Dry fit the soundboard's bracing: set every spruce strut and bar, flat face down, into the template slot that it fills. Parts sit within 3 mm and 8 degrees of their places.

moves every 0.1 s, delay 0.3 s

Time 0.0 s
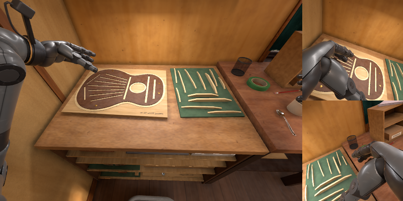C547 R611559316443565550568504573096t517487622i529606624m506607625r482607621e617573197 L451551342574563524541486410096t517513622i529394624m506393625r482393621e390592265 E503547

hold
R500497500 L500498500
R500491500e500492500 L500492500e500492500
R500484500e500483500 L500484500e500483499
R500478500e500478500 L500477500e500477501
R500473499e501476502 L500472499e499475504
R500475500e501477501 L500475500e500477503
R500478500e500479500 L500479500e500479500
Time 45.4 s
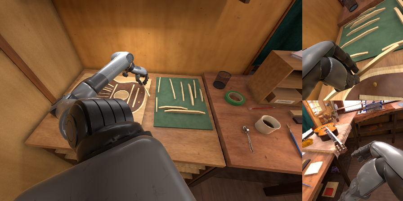C548 R630559177514565575598504478096t517487622i529606623m506607625r482607621e531572112 L486630406507600503407508463002t517463623i524444625m506445625r487458557e425588316 E562548

L437500497500474501500e488495470
L438500497500475501500
L438499496500476501500
L438499496500477501500e501508482
L437500496500479501500e505512486
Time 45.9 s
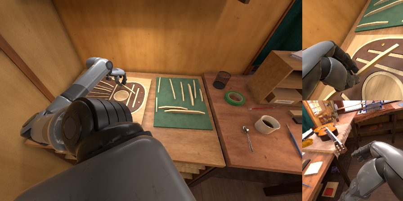C548 R630559177514565575598504478096t517487622i529606623m506607625r482607621e530572112 L455631405505600506431507428002t517463623i524444625m506445625r486457556e415587297 E562548

L441502496500482501500
L449504497500485501500
L458508498500489501500
L470514498500493500500
L482516499500495500500
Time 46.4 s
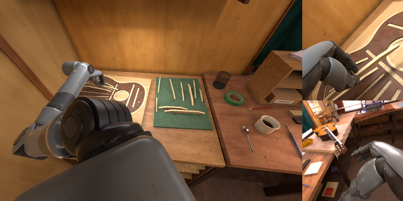C548 R630559177514565575598504478096t517487622i529606623m506607625r482607621e530573112 L418631403502600506470506405002t517463623i524444625m506445625r486457556e415590288 E562548

L493515500
L500511500
L501505500
hold
R500500500 L499499499
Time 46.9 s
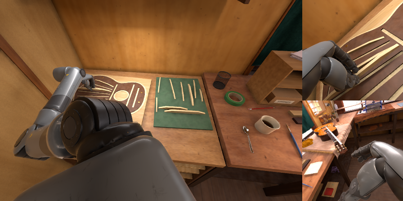C548 R630559177514565575598504478096t517487622i529606623m506607625r482607621e530573112 L404638403501600506483506402002t517463623i524444625m506445625r486457556e416591288 E562548

hold
L499501499500502501500
L499502499500505501500
L499503499499505500500
L499504499t500489496i499508497m500507496
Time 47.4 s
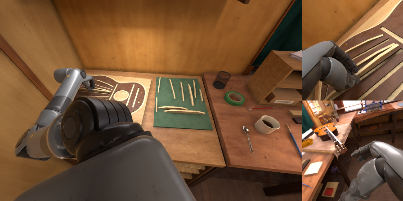C548 R630559177514565575598504478096t517487622i529606623m506607625r482607621e530572112 L404639402501600506483506402002t517463623i524444625m506445625r486457556e416591288 E562548

L500506500
L501506501500499500500
L501504502500498500500
L500502501
hold
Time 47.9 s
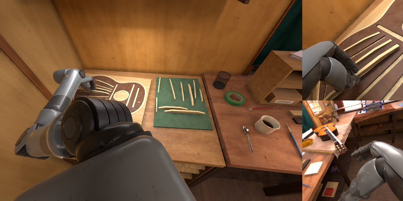C548 R630559177514565575598504478096t517487622i529606623m506607625r482607621e530572112 L403641402500600505478505403002t517464623i524445625m506446624r486457556e416591289 E562548

hold
L501502501500500499500
L501503502499499498500
hold
L501502500500500499500
L501502500
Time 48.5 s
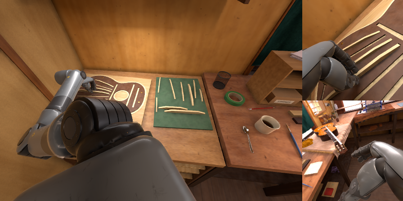C548 R630559177514565575598504478096t517487622i529606623m506607625r482607621e530572112 L404642402501600505479505402002t516464623i524445625m506446624r486457556e416591289 E562548

hold
R500500500
hold
hold
L501501501500500499500
hold
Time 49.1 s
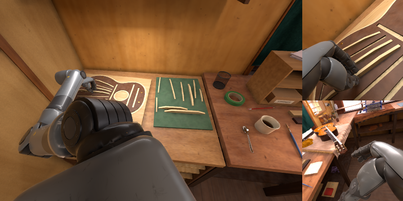C548 R630559177514565575598504478096t517487622i529606623m506607625r482607621e530573112 L404643403503600505480505402002t516464623i524445625m506446624r486457556e417592290 E562548

L500502501500499499500
L500503500
hold
hold
L500503500500500500500
hold
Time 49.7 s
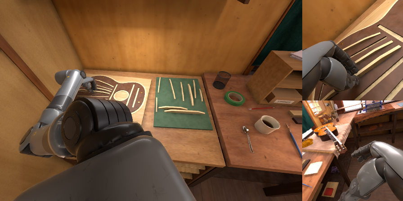C548 R630559177514565575598504478096t517487622i529606623m506607625r482607621e530573112 L404643403504600505481506402002t516464623i524445625m506446624r486457556e417592291 E562548

hold
hold
R500499502 L499502499501499499500
hold
L499503500500499500500
hold
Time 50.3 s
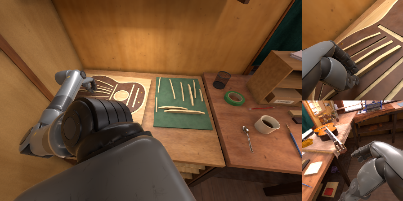C548 R630559177514565575598504478096t517487622i529606623m506607625r482607621e530573112 L404643403504600506481506402002t516464623i524445625m506446624r486457556e417592290 E562548

hold
Lt502488497m500507497
hold
L499502500
L499498500
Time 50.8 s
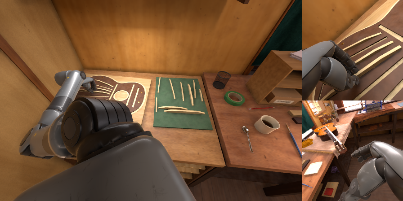C548 R630559177514565575598504478096t517487622i529606623m506607625r482607621e530572112 L404643403504600506482507402002t516464623i524445625m506446624r486457556e417592290 E562548

L500495500
L500495500
hold
hold
hold
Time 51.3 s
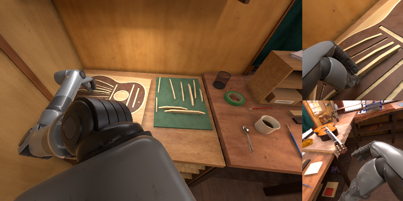C548 R630559177514565575598504478096t517487622i529606623m506607625r482607621e531572112 L404642403504600506482507402002t517464624i524445625m506446624r486457556e417592289 E562548

R500500500
R500500499 L501500501
L501499500499501501500
L501498499498501503500
R500500500 L500500499498501503500
L500503501499499502500
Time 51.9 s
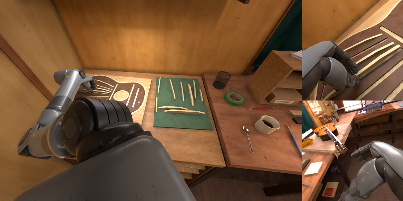C548 R630559177514565575598504478096t517487622i529606623m506607625r482607621e530572112 L404641403504600506482507402002t517464624i524445625m506446624r486457556e417592289 E562548

L500504501
hold
hold
hold
L500501501500501498500
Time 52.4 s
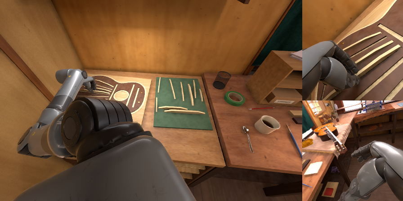C548 R630559177514565575598504478096t517487622i529606623m506607625r482607621e530572112 L404642403501600504482504402002t517464624i524445625m506446624r486457556e416591290 E562548

R500500501 L499503501500501497500
R500500501 L499503500500501497500
hold
hold
Lt501490497i500505498m500505498
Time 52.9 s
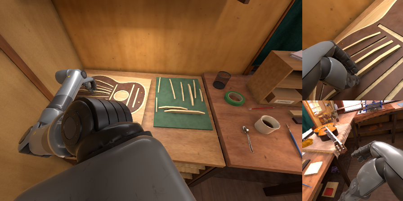C548 R630559177514565575598504478096t517487622i529606623m506607625r482607621e530572112 L404643403503600504481504402002t517464624i524445625m506446624r486457556e416591291 E562548

L500500500499500500500t500497499i500502499m500502499
Lt500501500i500499500m500499500
Lt500501500i500499500m500499500
Lt500502500i500498500m500498500
Lt500502500i500498500m500498500
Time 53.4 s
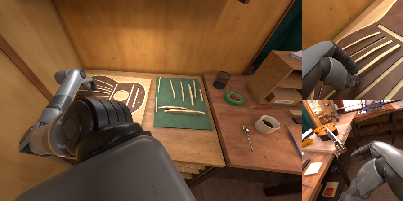C548 R630559177514565575598504478096t517487622i529606623m506607625r482607621e530572112 L404643403504600503481504402003t517465624i524445625m506446624r486457556e416591291 E562548

Lt500505500i501494500m500494500r500501502
Lt500503500r500502505
Lt500501500r500503506
L500499500m500498500r500502507
L500493500r500501505
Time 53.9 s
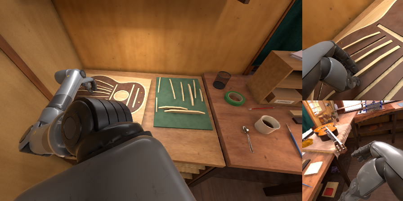C548 R630559177514565575598504478096t517487622i529606623m506607625r482607621e530572112 L404643403504600503481504402010t516468624i525441625m506442625r486457556e416591291 E562548

L502486500r500500504
L509479501500501501500
L519478502500504501500
R500500499 L534483504500507500500
L548491506500510499500
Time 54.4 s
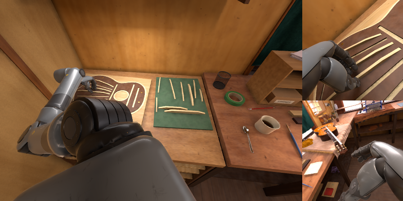C548 R630559177514565575598504478096t517487622i529606623m506607625r482607621e530572112 L404641403504600503481504402015t516469624i525437625m506438625r487460565e416590291 E562548

L559497507500513499500
L565499507500516500500
L566501506500518500500
L566501506501519500500
R500500501 L565500506501520499500
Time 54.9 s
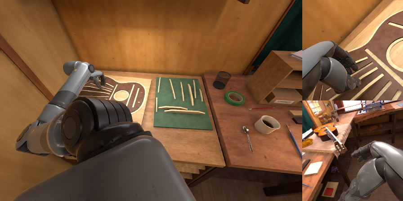C548 R630559177514565575598504478096t517487622i529606623m506607625r482607621e530573112 L425633405504600503466504406015t516469624i525437625m506438625r487460566e416590292 E562548

L565501506500521499500
L566501507500522499500
L566501507500522499500
L566501506501522499500
L566501506501522499500
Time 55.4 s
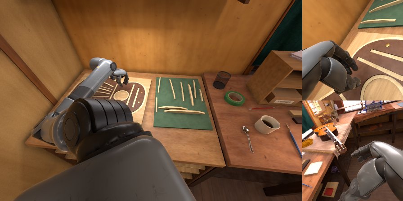C548 R630559177514565575598504478096t517487622i529606623m506607625r482607621e530572112 L460633408504600502435505424015t516469624i525437625m506438625r487460566e420592302 E562548

L566500506501521499500
L566500506500520499500
L566501506500519499500
L566501506501518499500
L561502506501515499500
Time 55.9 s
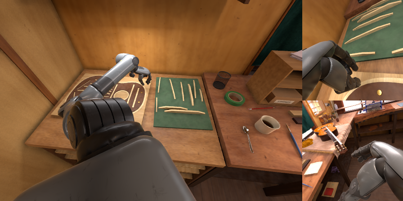C548 R630559177514565575598504478096t517487622i529606623m506607625r482607621e530572112 L496633410506600502410506457015t516469624i525437625m506438625r487460566e432592321 E562548

L554503505500512500500
L545506504500509500500
L535509502501507499500
L522513501501505499500
L511514500
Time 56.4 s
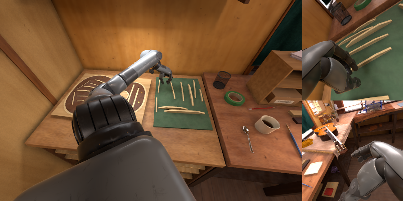C548 R630559177514565575598504478096t517487622i529606623m506607625r482607621e530572112 L530634413507600500401507486015t516469624i525437625m506438625r487460566e454591338 E562548

L504508500
L501502500
hold
hold
R500500499
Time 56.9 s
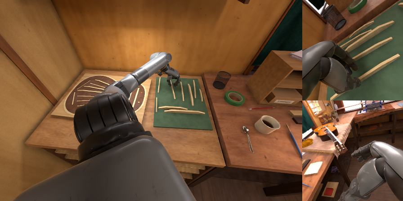C548 R630559177514565575598504478096t517487622i529606623m506607625r482607621e530572112 L541639414508600500400508494015t516469624i525437625m506438625r487460566e464592341 E562548

hold
L500503500500501500500
L500508499
L500511499
L500513500
L501510500
L500505500
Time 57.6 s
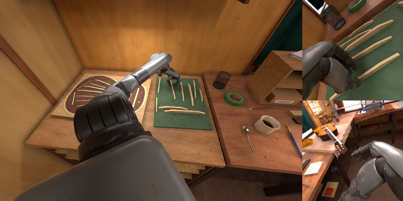C548 R630559177514565575598504478096t517487622i529606623m506607625r482607621e530573112 L541641414508600500400508495015t516469624i525437625m506438625r487460566e465592341 E562548

R500500500
hold
Lt500498500i500501500
R500500501 L499500500t500494500i500505500m500505500
hold
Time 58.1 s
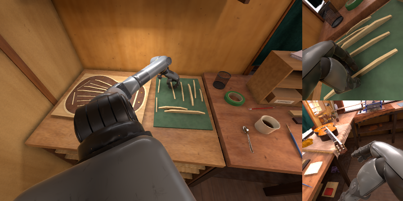C548 R630559177514565575598504478096t517487622i529606623m506607625r482607621e530573112 L541645414508600500400508495015t516469624i525437625m506438625r487460566e466593340 E562548

Lt500494500i499506500m500505500
Lt500495500i499506500m500505500
Lt500499500i500504500m500505500
Lt501495498i500502499m500502499
Lt502489496i500504498m500503498r500500498
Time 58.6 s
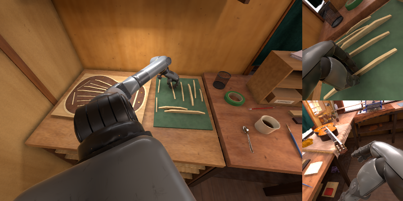C548 R630559177514565575598504478096t517487622i529606623m506607625r482607621e530572112 L541645414508600500400508495005t516464624i524442625m506442625r487460566e465593340 E562548

Lt502484494i500505497m500504497r500500497
L500496500i499507497m500505497
L500491500i499508497m500506497r500500497
L498483500500499500500t501487496r500500497
L495476499500498500500
